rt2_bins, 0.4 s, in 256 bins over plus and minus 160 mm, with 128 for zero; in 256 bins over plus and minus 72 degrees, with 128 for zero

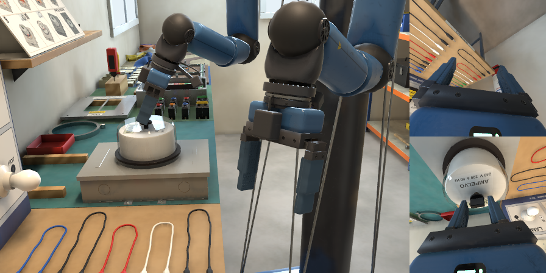R 423 -198 184, 33 -27 -90, 65 76 0, 46. L 525 305 203, 24 5 -97, -1 100 5, 94. Base. Camera 918 635 475, -60 -72 -35, -76 64 -3

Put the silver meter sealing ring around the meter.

0 127 115 154 128 129 132 153 128 128 128 128 128 128 0 128 128 128
